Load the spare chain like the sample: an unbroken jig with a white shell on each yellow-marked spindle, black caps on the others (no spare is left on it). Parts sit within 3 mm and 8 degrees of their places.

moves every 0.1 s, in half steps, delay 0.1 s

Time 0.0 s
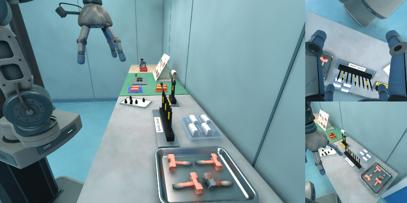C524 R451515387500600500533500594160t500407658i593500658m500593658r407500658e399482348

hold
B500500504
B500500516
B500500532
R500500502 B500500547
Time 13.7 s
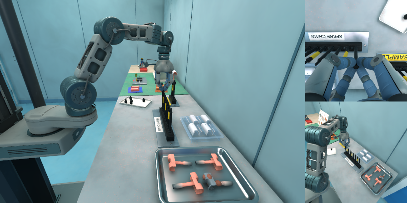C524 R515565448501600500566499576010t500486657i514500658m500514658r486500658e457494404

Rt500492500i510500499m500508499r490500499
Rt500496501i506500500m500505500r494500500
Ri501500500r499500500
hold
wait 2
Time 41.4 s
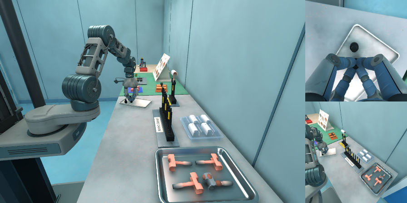C524 R460600491500600500553500585006t500487657i513500657m500512657r487500657e440498432

R500482500
R500462500
R501442496
R506432487
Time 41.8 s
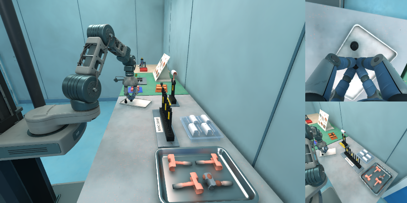C524 R460597491500600500553500585006t500487657i513500657m500512657r487500657e440497431

R520428465i485500491m500484491r514500492
R534428439500502500500t500510495i483500490m500482490r516500491
R546434418500504500500
R551438409498506500500
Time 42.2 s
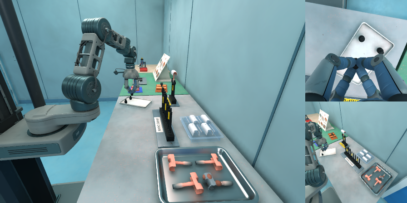C524 R464582484500600501553499585006t500487657i512500657m500512657r487500657e439491421

R556446406498506500500
R558450404498506500500
R558454402498506500500
R559456400498506500500
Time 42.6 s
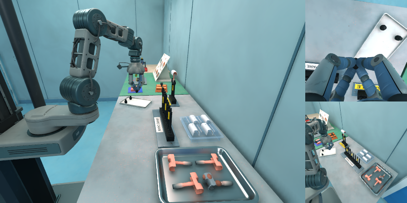C524 R476570465500600500557499582006t500487657i512500657m500511657r487500657e439486405

R561458400500506500500
R563460401500508500500
R564466401498508502500
R566468403498506502500
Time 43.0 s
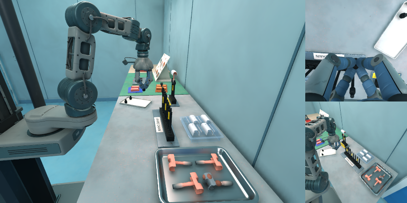C524 R488561444500600501561499580006t500487657i512500657m500511657r487500657e439484392

R568472404500506500500e518504460
R568476404500506498500e522506463
R572484404
R574492415498504500500
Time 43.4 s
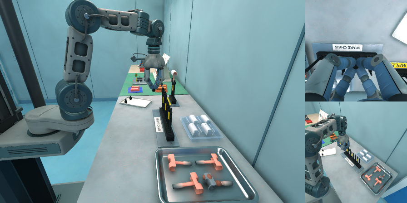C524 R503555423500600501564500577006t500487657i512500657m500511657r487500657e442485383

R567506438
R550518464
R529524484
R511524496
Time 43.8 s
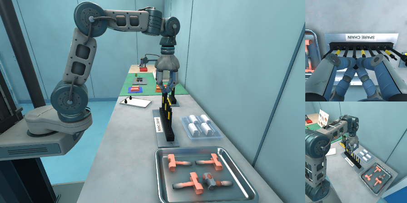C524 R516556410500600500565500576006t500487657i512500657m500511657r487500657e450488381

R500516500
hold
hold
hold
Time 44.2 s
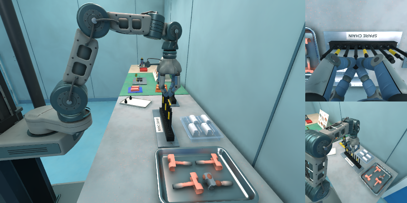C524 R517559409500600500565500576006t500487657i512500657m500511657r487500657e451488381

hold
R502502502
hold
R500502500
R500504500
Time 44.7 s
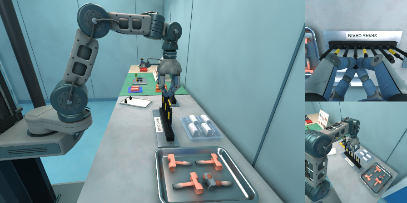C524 R518560409500600500565500576006t500487657i512500657m500511657r487500657e451488382

R500506500
R500508500
R500510500
R498510500
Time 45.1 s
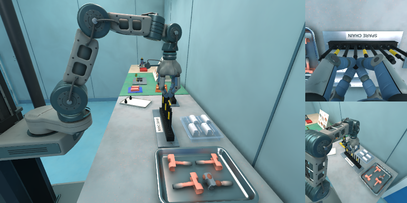C524 R518561409500600500565500576006t500487657i512500657m500511657r487500657e451489382

R500512500
R500512500
R500512500
R500510500
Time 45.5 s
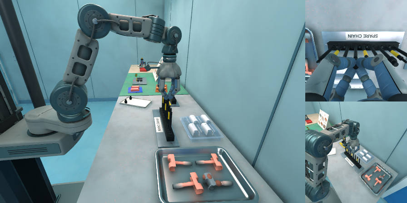C524 R518563409500600500565500576006t500487657i512500657m500511657r487500657e452489381

R500510500
R500508500
hold
hold
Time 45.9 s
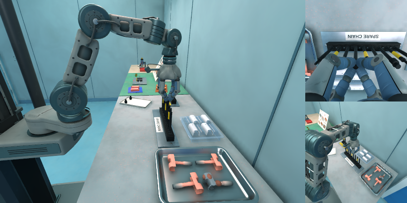C524 R518565409500600500565500576006t500487657i512500657m500511657r487500657e452489381

R500500500
hold
Rt500507497i487499493m501487493r513499493
Rt500503499i496500498m500495498r504500498
Rt500499500i501500500m500501500r499500500
Rt500497500i503500500m500503500r497500500
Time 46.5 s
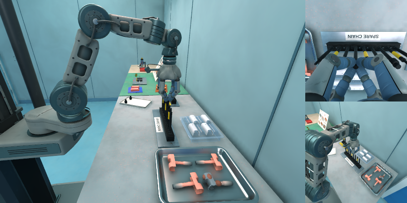C524 R518565409500600500565500576007t500486657i513500657m500512658r487500657e452489381

Rt500495500i505500500m500505500r495500500
Rt500492500i508500500m500510500r492500500
Rt500495500m500508500r494500500
Ri504500500
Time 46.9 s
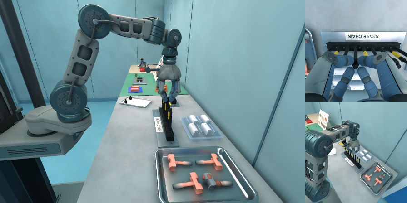C524 R518565409500600500565500576021t500479657i520500657m500519658r480500657e452489381

hold
hold
R500484500t500498500i502500500m500501499r498500500
R498466502
R492456509m500501500
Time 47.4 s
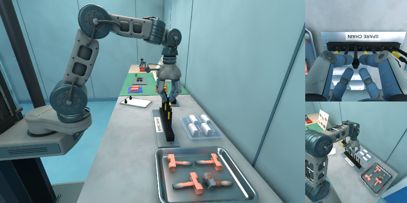C524 R518564409500600500565500576026t500478657i522500657m500523658r478500657e452489381

R482456521
R462466545
R443478568
R430492582
